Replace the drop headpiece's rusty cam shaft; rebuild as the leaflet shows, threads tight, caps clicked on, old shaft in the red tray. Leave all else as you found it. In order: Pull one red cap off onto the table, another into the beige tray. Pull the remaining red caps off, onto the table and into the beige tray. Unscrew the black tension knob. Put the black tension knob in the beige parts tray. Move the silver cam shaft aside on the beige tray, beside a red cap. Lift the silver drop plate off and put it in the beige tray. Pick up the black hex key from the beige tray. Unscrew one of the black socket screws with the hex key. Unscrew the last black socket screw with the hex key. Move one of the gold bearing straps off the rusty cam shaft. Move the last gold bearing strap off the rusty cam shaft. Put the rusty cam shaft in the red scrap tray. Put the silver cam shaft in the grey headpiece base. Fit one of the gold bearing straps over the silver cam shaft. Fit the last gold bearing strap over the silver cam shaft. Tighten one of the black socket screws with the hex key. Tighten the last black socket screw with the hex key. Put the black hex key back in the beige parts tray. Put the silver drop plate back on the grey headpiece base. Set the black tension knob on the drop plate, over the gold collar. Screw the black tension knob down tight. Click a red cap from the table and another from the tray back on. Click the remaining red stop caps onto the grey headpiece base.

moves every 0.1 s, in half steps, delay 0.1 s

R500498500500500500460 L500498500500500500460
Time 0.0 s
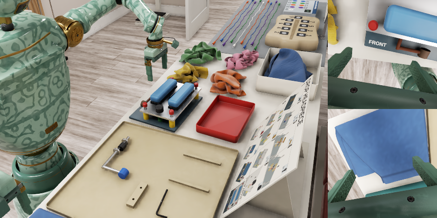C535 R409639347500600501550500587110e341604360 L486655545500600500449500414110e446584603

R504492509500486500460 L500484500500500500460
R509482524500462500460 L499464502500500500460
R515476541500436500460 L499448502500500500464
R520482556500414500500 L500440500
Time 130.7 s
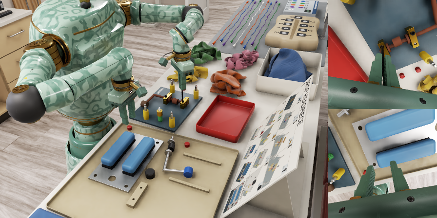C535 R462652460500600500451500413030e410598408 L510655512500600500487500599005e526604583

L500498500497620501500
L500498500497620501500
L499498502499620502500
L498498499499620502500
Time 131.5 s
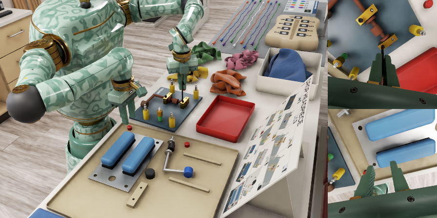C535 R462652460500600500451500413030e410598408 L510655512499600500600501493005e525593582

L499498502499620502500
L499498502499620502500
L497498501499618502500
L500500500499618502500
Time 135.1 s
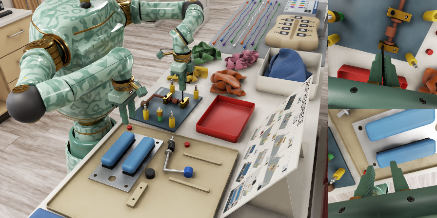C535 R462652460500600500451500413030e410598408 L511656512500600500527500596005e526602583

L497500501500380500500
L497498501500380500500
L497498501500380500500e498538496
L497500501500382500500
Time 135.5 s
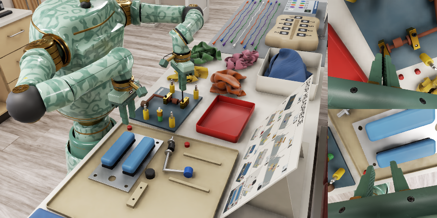C535 R462652460500600500451500413030e410598408 L510656512501600500442500582005e525609582

L498500499499380502500
L498498499499388502500
L498494499500428500500
L498490499500482500500
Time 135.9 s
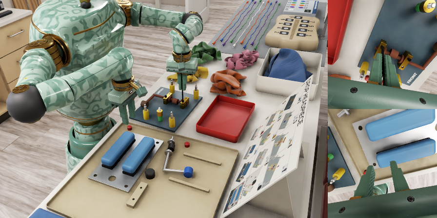C535 R462652460500600500451500413030e410598408 L510656512500600500402500521005e525615582

L498490499499546502500
L499496502499594502500
L499500502499616502500
L500500500499620502500
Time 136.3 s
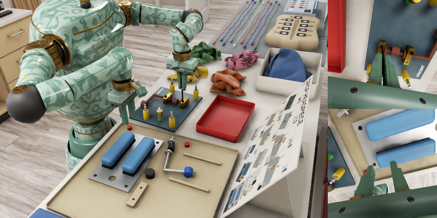C535 R462652460500600500451500413030e410598408 L510655512500600500428500570005e525609582

L500498500499620502500
L500498500497620501500
L499498502497620501500
L499498502499618502500
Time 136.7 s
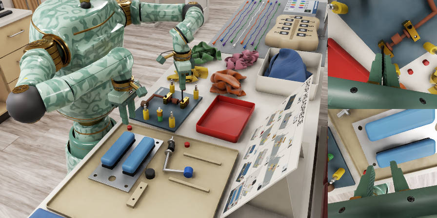C535 R462652460500600500451500413030e410598408 L510655512500600500509500600005e526603583

L500498500500618500500
L498498499499620502500e498480499
L498498499499620502500
L499500502499620502500
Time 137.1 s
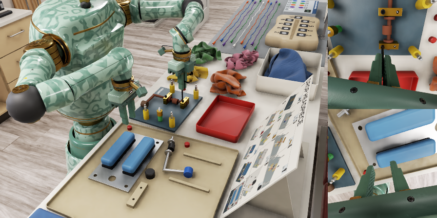C535 R462652460500600500451500413030e410598408 L510655512500600500583500556005e525597582

L500498500497620501500
L500498500499618502500
L499498502499618502500
L499498502499620502500
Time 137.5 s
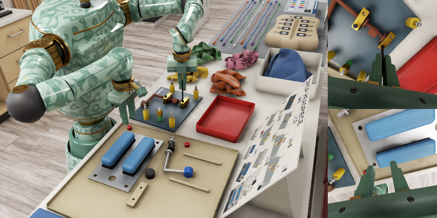C535 R462652460500600500451500413030e410598409 L510655512500600500596500472005e525592582

L499498502499620502500
L497498501499618502500
L497500501499620502500
L500500500499620502500
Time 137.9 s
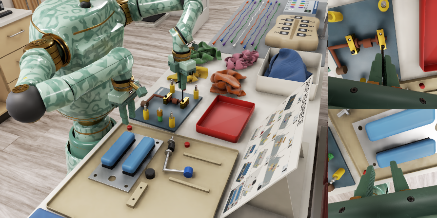C535 R462652460500600500451500413030e410598409 L510655512500600500539500408005e524587582

L500498500499620502500
L499498502499620502500
L499498502500620500500
L499498502500612500500
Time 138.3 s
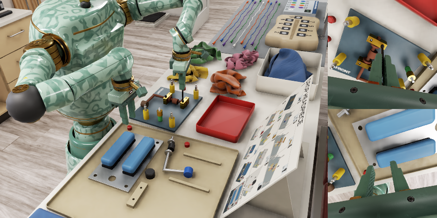C535 R462652460500600500451500413030e410598409 L510655512500600500453500412005e523584581

L500500500500570500500
L499500502500526500500
L499500502
L500502500
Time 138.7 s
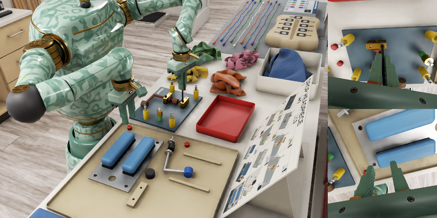C535 R462652460500600500451500413030e410598408 L510655512500600500428500431005e523583581

L500504500
L500506500
hold
hold
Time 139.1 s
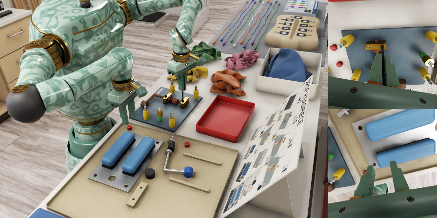C535 R462652460500600500451500413030e410598408 L510656512500600500428500431005e523583581

hold
L497500501500452500500e503512502
L497500501500402500500
L497500501501382498500
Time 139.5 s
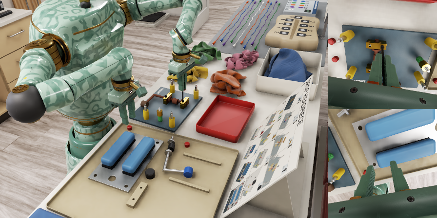C535 R462652460500600500451500413030e410598408 L510656512500600500456500410005e524585581

L497500501501380498500
L499500502500380500500
L500500500500380500500
L500500500500380500500
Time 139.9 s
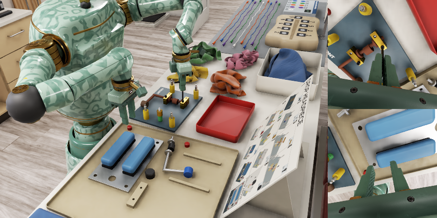C535 R462652460500600500451500413030e410598408 L510656512500600500542500409005e524589582

L498500499501380498500
L499500502501380498500
L499498502501380498500e504528505
L499498502500380500500
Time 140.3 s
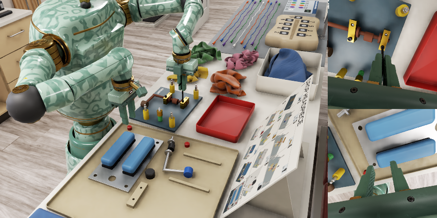C535 R462652460500600500451500413030e410598408 L510656512500600500597500475005e525593582

L499500502500380500500
L499500502501380498500
L497500501501380498500
L497500501501382498500
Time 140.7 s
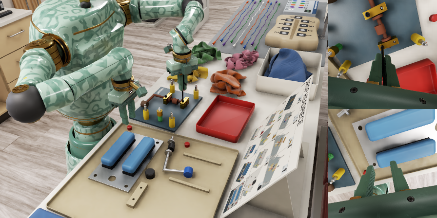C535 R462652460500600500451500413030e410598408 L510656512500600500580500559005e525598583

L497500501500382500500
L497500501500380500500
L497500501500378500500
L497500501500380500500
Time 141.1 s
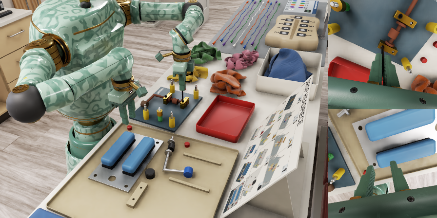C535 R462652460500600500451500413030e410598408 L510656512501600500505500600005e526604583

L497500501500382500500
L497498501500380500500
L497498501500380500500
L497498501499380502500
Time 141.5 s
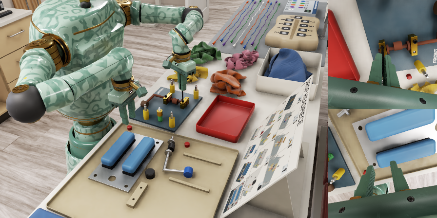C535 R462652460500600500451500413030e410598408 L510656512501600500426501567005e525610582

L498498499499388502500
L498494499499430502500
L498490499500482500500
L498492499499544502500e502492501
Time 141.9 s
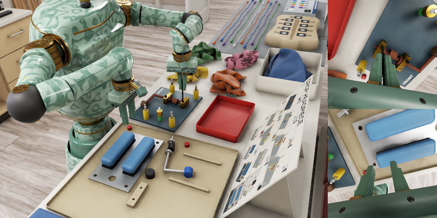C535 R462652460500600500451500413030e410598408 L510655512500600500402500522005e525613582

L499496502499594502500e503480502
L499498502499616502500
L500498500498618499500
L500498500500618500500
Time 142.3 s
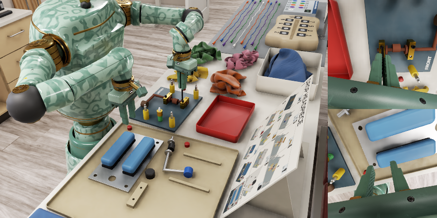C535 R462652460500600500451500413030e410598408 L510654512500600500445500584005e525608582

L500498500499620502500
L500498500499620502500
L499498502499622502500
L497498501499620502500
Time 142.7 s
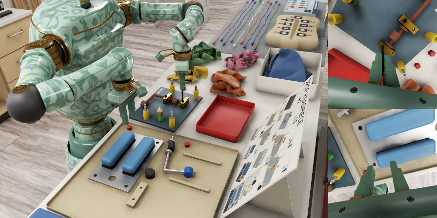C535 R462652460500600500451500413030e410598408 L510654512500600500530500595005e526601583

L498498499499620502500
L500498500499620502500
L500500500499620502500
L499500502499620502500e499484502
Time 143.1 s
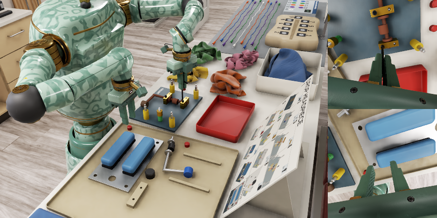C535 R462652460500600500451500413030e410598408 L510654512500600500593500537005e525595582

L499498502497620501500
L499498502499620502500
L500498500499620502500
L498498499499618502500
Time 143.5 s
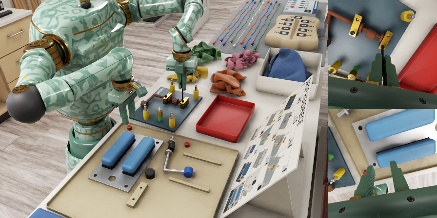C535 R462652460500600500451500413030e410598408 L510654512500600500587500451005e525591582

L499498502499620502500
L499498502499620502500
L499498502499618502500
L499500502500618500500
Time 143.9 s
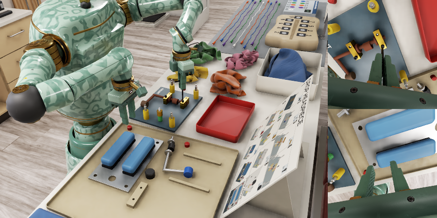C535 R462652460500600500451500413030e410598408 L510654512500600500518500402005e524587582

L499500502499620502500
L500498500499622502500
L500498500499610502500
L499500502500570500500
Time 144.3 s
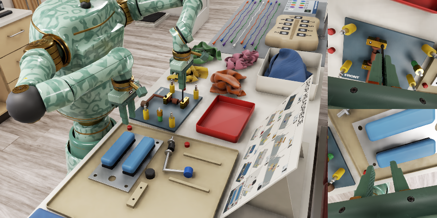C535 R462652460500600500451500413030e410598408 L510654512499600499437499423005e523583582

hold
L497500501
L498502499500500500500
L500504500
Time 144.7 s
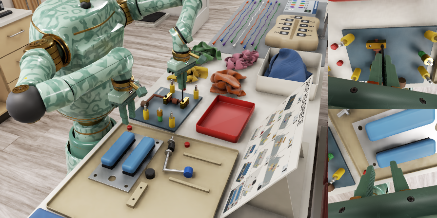C535 R462652460500600500451500413030e410598408 L510655512500600500428500431005e523583581

L500506500
L499504502
hold
hold
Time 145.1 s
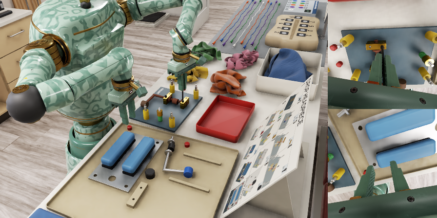C535 R462652460500600500451500413030e410598408 L510656512500600500428500431005e523584581

L499500502500452500500
L498500499501402498500
L498498499503382499500
L500498500500380500500e505522503
